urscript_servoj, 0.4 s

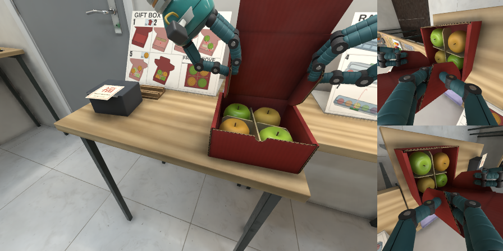R joints 64 62 -51 104 91 -50 -42, 523 -98 181, 26 64 -72, -10 76 64, 0, tips 0 -6 144, 12 9 147, -12 10 148. L joints 64 58 -50 107 -97 51 147, 513 66 180, 28 -64 -72, 8 76 -65, 0, tips 0 7 144, 12 -11 148, -12 -10 147. Torso joints 470. Base. Head 20 37. Camera 189 30 274, 75 27 -61, 34 -94 0
servoj([1.1220, 1.0763, -0.8929, 1.8138, 1.5942, -0.8811, -0.7351]) # right
rq_move(255) # right
set_thumb([0.000, -0.006, 0.144]) # right
set_index([0.012, 0.009, 0.147]) # right
set_middle([-0.012, 0.010, 0.148]) # right
servoj([1.1135, 1.0095, -0.8797, 1.8715, -1.6947, 0.8972, 2.5721]) # left
rq_move(255) # left
set_thumb([0.000, 0.007, 0.144]) # left
set_index([0.012, -0.011, 0.148]) # left
set_middle([-0.012, -0.010, 0.147]) # left
set_torso([0.470])
set_base([0.000, 0.000, 0.0000])
set_head([0.3496, 0.6505])

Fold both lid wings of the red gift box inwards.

servoj([0.9000, 1.1293, -0.8809, 1.9883, 1.2723, -0.5723, -0.7621]) # right
set_thumb([0.000, 0.003, 0.141]) # right
set_index([0.012, -0.004, 0.142]) # right
set_middle([-0.012, -0.005, 0.141]) # right
servoj([0.8834, 1.0474, -0.8657, 2.0454, -2.0634, 0.6318, 2.5576]) # left
set_thumb([0.000, -0.004, 0.140]) # left
set_index([0.012, 0.003, 0.142]) # left
set_middle([-0.012, 0.002, 0.143]) # left
set_base([0.000, 0.000, 0.0001])
set_head([0.3492, 0.6481])
